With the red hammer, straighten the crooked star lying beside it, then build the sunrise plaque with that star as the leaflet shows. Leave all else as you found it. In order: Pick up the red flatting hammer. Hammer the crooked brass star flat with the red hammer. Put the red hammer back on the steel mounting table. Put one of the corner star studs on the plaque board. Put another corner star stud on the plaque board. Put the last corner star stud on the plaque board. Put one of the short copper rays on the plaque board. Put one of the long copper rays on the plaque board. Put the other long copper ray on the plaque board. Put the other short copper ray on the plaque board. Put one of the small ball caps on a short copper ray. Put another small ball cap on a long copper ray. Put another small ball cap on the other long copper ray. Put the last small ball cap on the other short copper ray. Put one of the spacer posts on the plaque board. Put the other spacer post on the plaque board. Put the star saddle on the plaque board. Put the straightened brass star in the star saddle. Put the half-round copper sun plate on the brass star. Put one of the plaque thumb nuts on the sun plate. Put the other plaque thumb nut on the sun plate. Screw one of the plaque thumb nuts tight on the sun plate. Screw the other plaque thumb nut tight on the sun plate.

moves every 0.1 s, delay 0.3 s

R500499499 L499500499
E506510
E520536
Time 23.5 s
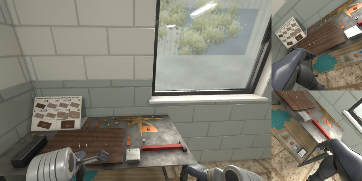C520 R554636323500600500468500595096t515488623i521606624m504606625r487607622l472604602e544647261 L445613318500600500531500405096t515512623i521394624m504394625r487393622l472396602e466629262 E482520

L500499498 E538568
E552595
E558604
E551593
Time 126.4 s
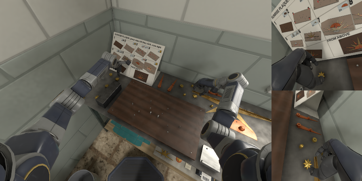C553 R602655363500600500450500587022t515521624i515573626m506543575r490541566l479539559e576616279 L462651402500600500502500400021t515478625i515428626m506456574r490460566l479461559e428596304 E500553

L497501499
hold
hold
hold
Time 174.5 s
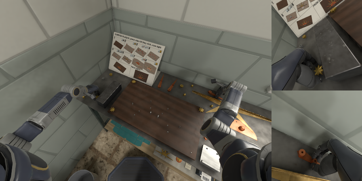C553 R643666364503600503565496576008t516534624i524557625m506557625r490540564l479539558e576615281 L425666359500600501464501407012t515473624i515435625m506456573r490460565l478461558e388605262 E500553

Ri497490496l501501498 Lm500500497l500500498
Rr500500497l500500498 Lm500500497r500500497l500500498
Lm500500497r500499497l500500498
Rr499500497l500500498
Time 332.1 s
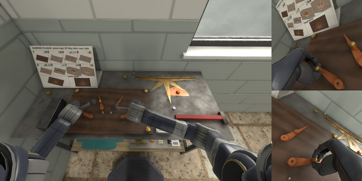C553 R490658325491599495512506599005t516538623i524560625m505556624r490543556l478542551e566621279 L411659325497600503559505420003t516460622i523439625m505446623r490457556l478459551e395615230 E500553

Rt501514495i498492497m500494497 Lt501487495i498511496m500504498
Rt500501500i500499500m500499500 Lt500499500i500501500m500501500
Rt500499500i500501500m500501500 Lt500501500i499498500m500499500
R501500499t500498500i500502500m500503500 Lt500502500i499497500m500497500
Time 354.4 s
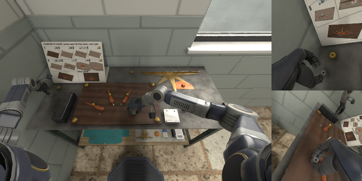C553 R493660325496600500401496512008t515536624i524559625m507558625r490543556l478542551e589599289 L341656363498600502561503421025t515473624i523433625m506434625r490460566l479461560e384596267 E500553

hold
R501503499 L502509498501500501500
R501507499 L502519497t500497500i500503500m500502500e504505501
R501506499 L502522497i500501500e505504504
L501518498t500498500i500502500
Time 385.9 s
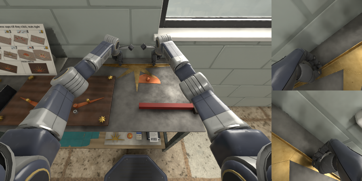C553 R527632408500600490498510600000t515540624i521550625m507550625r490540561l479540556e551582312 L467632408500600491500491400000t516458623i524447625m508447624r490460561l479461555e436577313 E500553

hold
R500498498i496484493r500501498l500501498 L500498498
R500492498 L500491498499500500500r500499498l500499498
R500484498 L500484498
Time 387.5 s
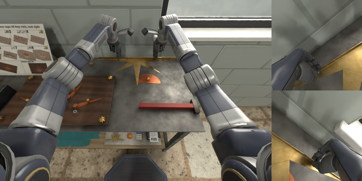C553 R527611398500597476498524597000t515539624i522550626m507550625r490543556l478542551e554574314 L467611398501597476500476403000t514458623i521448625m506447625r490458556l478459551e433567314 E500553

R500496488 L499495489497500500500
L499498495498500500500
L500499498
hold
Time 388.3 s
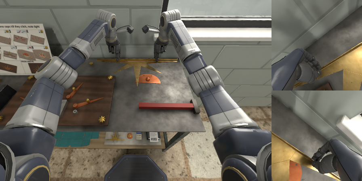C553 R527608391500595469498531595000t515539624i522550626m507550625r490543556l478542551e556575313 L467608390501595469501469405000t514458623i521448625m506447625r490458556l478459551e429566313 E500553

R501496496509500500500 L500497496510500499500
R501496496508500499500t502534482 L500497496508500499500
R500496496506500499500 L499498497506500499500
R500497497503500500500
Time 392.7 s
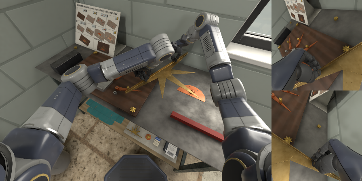C553 R555606386513598488433518572000t514540624i524550626m503550625r490543556l478542551e577581305 L511608345513599489567483427000t513458624i521448625m505448624r490458556l478459551e449571314 E500553

R511506489499486499500 L535505473499486499500e537478492
R509515490499488500500 L530514477499488499500e533486491
R506522492499491500500 L523522483500491499500e526494491
R503524495499495499500e500505498 L511523491500495500500e515503494
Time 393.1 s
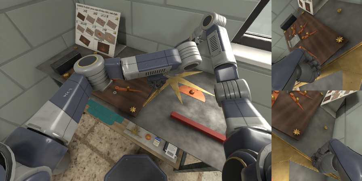C553 R561607382517598491419519555000t515540624i525551626m507550625r490543556l478542551e580581305 L527609333516598491580482443000t513459624i521448625m505448624r490458556l478459551e464560312 E500553

R500520497 L502519497e505509497
R498511498e498505497 L499511499e500506500
L498504499500500499500
R499499498500500500500
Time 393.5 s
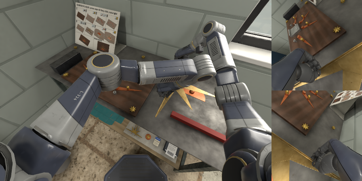C553 R563619380518598491414520548000t515540624i525551626m507551625r490543556l478542551e580585302 L533620328516598493585482451000t513459624i521448625m505448624r490458556l478459551e471562309 E500553

R499497499
R499500498 L500499499
R498505498500500499500 L499505499499500499500
R498513498499500498500 L498511499499500498500
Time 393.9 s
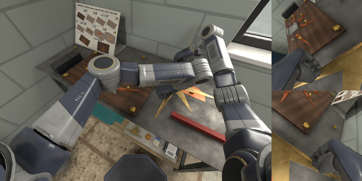C553 R563619380517598492414519548000t515540624i525551626m507551625r490543556l478542551e580586302 L533620328517598493585482451000t513459624i521448625m505448624r490458556l478459551e471562309 E500553

R497517499 L498515499499500498500
R497517499499500498500 L498516499499500498500
R498515498499500498500 L498513499
R498512498 L498510499500500499500
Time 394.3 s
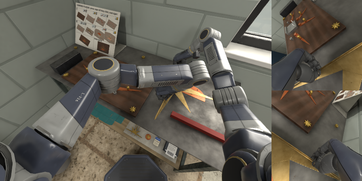C553 R563624380519598491415521548000t515540624i525551626m507551625r490543556l478542551e579588302 L533625328519598491585480451000t513459624i521448625m505448624r490458556l478459551e470564310 E500553

R498510498t503534482 L499508499
R499508498t502526488i497490496m499490495 L499507499t502478490i500511495m500512493
R499504498t501509497i499497499m499496499 L499504499t500492497i500503499m500504498
Rt500499500i500501500m500501500 Lt500501500i499499500m499499500
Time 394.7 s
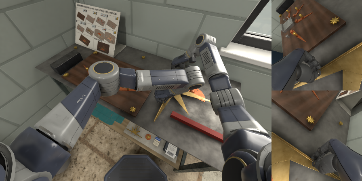C553 R562630380520597490415522548000t515540624i525551626m507551625r490543556l478542551e578590301 L533630328520598491584478451000t513459624i521448625m505448624r490458556l478459551e470568309 E500553

R499500498t500498500i500503500m500502500 Lt499502500i499498500m498498500
Rt500498500i500504500m500504500 Lt500502500i500497500m500497500
Rt500497500i500504500m500504500 Lt500503500i500496500m500496500
Rt500489499i500514500m500513499r500498504l501498502 Lt501509500i500490501m500490501r500500503l500500503
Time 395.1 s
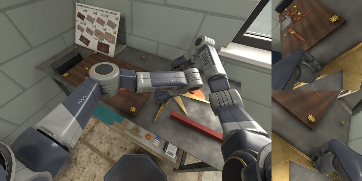C553 R562632380520597490415523548000t515537625i525552626m507552626r490543556l478542551e578591301 L533631328520598491584478451000t513461624i521446625m505446624r490458556l478459551e470568310 E500553

Rt500490500i501516500m500511500r500499504l501497503 Li501491501m500491501r500501504l500501503
R499499499t500494500i500515499r500498507l500498505 Lt501507500i502494500r500502507l501502506
Rt500499500i498511499 Lt501503500i501497500m501497500r500501504l500501504
Rt500501500i498508500r500499505l500500502 Li502498500r500500504l500500503
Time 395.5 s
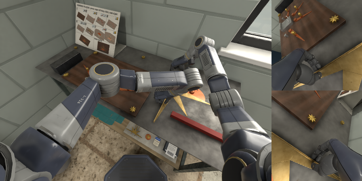C553 R562632380520597490415523548019t515529624i524561625m507563625r490541559l479540553e578590301 L533631328520598491584478451016t514469624i521438625m505438625r490458558l478459553e470568310 E500553

Rr500500502l501500502 Lr500500502l500500502
Ri500502501r500500502 Lr500500502
Ri500501502l501500502 Lr500500502
Ri500500502 Ll501500501
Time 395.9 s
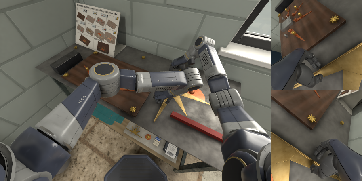C553 R562631381520597490415523548025t515528624i522570624m507565626r490540565l478539557e578590301 L533631328520598491584478451021t515471624i524435625m506435625r490459564l478460558e470568310 E500553

Ri500500502l500500502 Lr500501501
Ri500500501 Li500498500
Ri501500501
R500501498i501500501 L499499499
R500497498i501499501 L499495499i500499501
R500492498i501499500 L499490499
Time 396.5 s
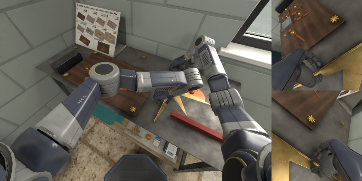C553 R562631381520598490415522548024t515528624i523568626m507565626r490540566l478539560e578590301 L533631329520598491584478451022t515472624i524435625m506435625r490460566l479460559e470568310 E500553

R500485499 L499485499i500501500e501491501
R499481499i500498499 L499482499e501489501
R499479498 L499480499e501489501
R499480498 L499481499e499489501
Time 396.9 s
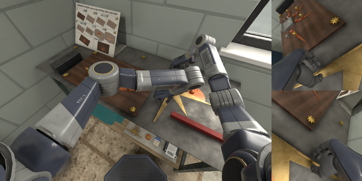C553 R562628380520597490415523548023t515528624i524566626m507565626r490540566l478539560e579589301 L533628328520598491584478451022t515472624i524434626m506435625r490460566l479460559e469566310 E500553

R499487499 L499488499e500495500
L499495499e499498500
R499499499 L499499499e500499500
hold
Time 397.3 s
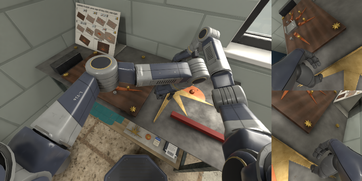C553 R562621380520597490415523548022t515528624i524565625m507565626r490540566l478539560e579586303 L533621328520598491584478451022t515472624i524435625m506435625r490460566l479460559e469563310 E500553

hold
hold
L498500499
R498500499
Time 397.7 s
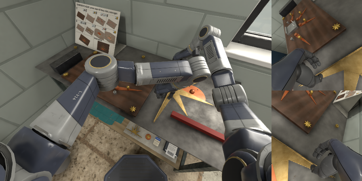C553 R562620380520597490415523548022t515528624i524565625m507565626r490540566l478539560e579586303 L533619328520598491584478451022t515472624i524435625m506435625r490460566l479460559e469561310 E500553

hold
hold
hold
R499498499 L489498505501505501500t501498500i500501500m500501500
L477497512502511502500t501491498i499505499m500504499r500500498l500500499
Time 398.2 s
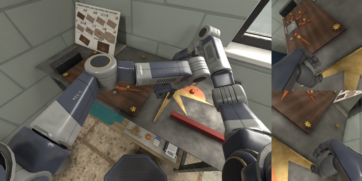C553 R562620380520597490415523548022t515528624i524565625m507565626r490540566l478539560e579586303 L533620328520598491584478451022t515472624i524435625m506435625r490460566l479460559e469561310 E500553

L464496520503517503500t500497500i500502500m500502500r499500500l500501500
R497499499500501500500m500499500 L454495524503521504500t501490497i499505498m500505498r500499498l500500499e452489511
R490497496501505501500t501505499i500497499m500497499l501500499 L448494527504524504500t500504501i500498500m500499500r500500501l500500501
R480495492502511502500t500502500i500499500m500499500l501500500 L447494528505525504500m500498501l500500501
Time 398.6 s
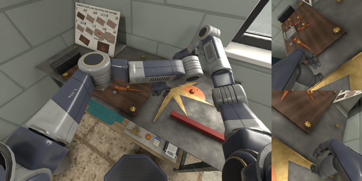C553 R562620380520597490415523548022t515528624i524565625m507565626r490540566l478539560e579586303 L524619334516598491576482438013t515466623i523438625m506437625r490460565l479461558e459560313 E500553

R467492487503518503500t501505499i500497500m500497499l500500499 L447495527505525504500e441490498
R456489484504523504500t500499500i500500501m500501500l500500501 L447494527505525504500e440488492
R450487482505527505500 L447494527506525503500e437488485
R447487481506529505500t500498501i500501500e488524491 L446495527506525502500e437493479
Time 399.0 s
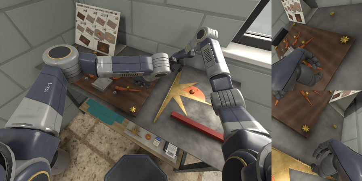C553 R554619377516598490423519561017t515531624i524563625m507563625r490540566l479539559e579593299 L501618346506600493549491414018t515469624i523436625m506436625r490460566l479461559e434556315 E500553

R445486480506529505500e484517495 L446494528506525502500e439496473
R445487480506529504500 L446494528507525501500e443499468
R446488480506529503500l500500499 L446495527507525500500e449502465
R447487481507529503500 L447495527506525500500e457504465
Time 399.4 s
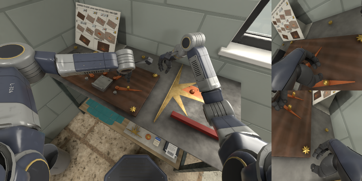C553 R531613370505600494455507589019t515530624i524563626m507564625r490540566l479539560e574603295 L478615359501600500513500401019t515470624i523436625m506436625r490460566l479461559e407552306 E500553

R451489482507526502500 L452496525506523499500e467505469
R456490484506524501500 L457496522505521498500e476502474
R460490485505522500500l501500500 L459495521505519499500e484509482
R462491486505521499500 L461495521506518499500e487524486
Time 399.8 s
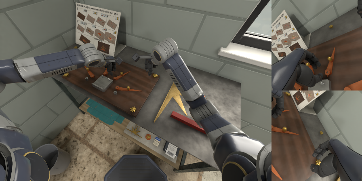C553 R508608362501600504495496600019t515530625i524564626m507564625r490540566l478539559e562605298 L455613371503600509477509403019t515470624i523436625m506436625r490460566l479461559e388552291 E500553

R462491487505520499500 L463496520505518498500e493535491
R469493488504517500500 L470497515504514498500e499535497
R481495492503511500500 L483498508503509499500
R490496495502506500500 L492498504501506500500
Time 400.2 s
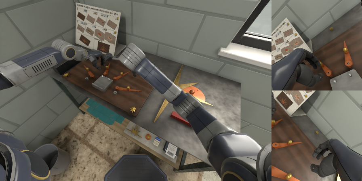C553 R491605357504599511527488596019t515530625i524564626m507564625r490540566l479539559e544600303 L438612381509599514452517414019t515470624i523436625m506436625r490460566l479461559e382561284 E500553

R493497496501505499500 L495498503501504501500
R490496496501505500500e480501495 L494498503501503500500
R485492497502504502500e462515479 L493499503501504500500
R489496496502504500500e451525464 L493499503501504500500
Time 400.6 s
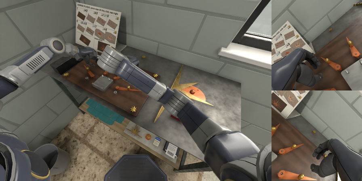C553 R484603354506599514539485591019t515530625i524564626m507564625r490540566l479539559e535596304 L432611384511598516443520420019t515470624i523436625m506436625r490460566l479461559e382567284 E500553

R495503494500506497500e462517470 L493499503501503500500
R496502494501506498500e480504487 L493498503501503500500
R493498496502505499500e487496496 L494498503501504500500
R492498497501505499500e487494497 L494498504501504499500
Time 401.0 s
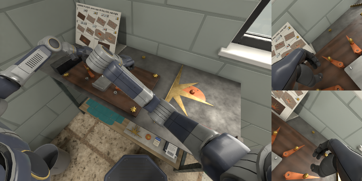C553 R480602353507599514546484587019t515530625i524564626m507564625r490540566l479539559e519603294 L429611386513598517439521423019t515470624i523436625m506436625r490460566l479461559e384570285 E500553

R485496495502509499500e475491490 L491498504501505499500
R473493490504515499500e455484478 L485498506501507500500
R467492487504517498500e450476474 L486498506502506499500
R472494488503514498500e462475480 L493498503501503499500
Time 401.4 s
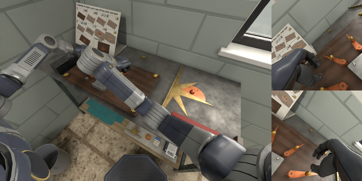C553 R475601351510598516554481582019t515530625i524564626m507564625r490540566l479539559e511601290 L425610388515597517435523428019t515470624i523436625m506436625r490460566l479461559e385571286 E500553

R484496492503509498500e477482488
R495498497
R500499499
hold
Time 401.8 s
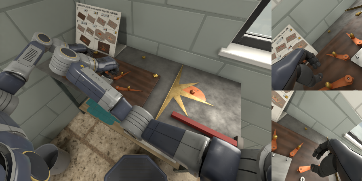C553 R464598347517597518569476568019t515530625i524564626m507564625r490540566l479539559e495592282 L421610390517597517431524432019t515470624i523436625m506436625r490460566l479461559e388572289 E500553

hold
hold
hold
R503499499 L503499499
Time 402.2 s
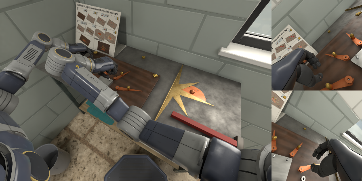C553 R463598347517597518569475568019t515530625i524564626m507564625r490540566l479539559e494591281 L421610390517597517431524432019t515470624i523436625m506436625r490460566l479461559e388572289 E500553

L503498499
hold
hold
hold
